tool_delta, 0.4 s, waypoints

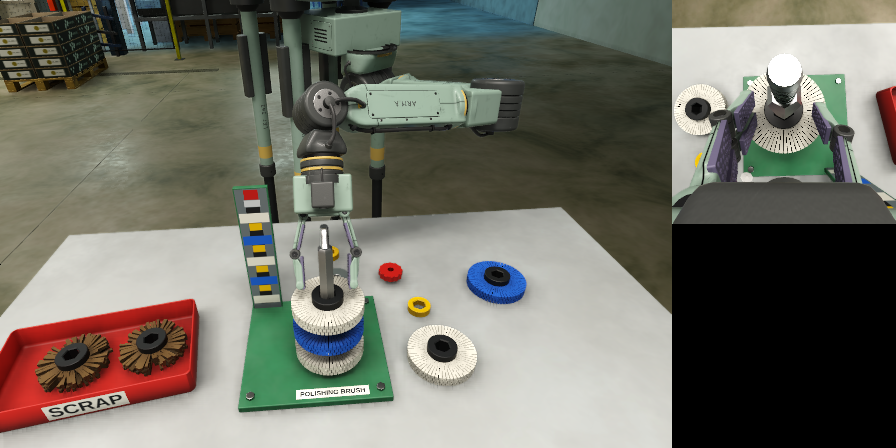R -24 396 474, 2 84 -55, -100 0 -4, 63. Base. Camera 563, -1 54 84, 100 3 0

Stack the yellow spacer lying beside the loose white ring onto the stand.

R490488414500500500500 B500500500
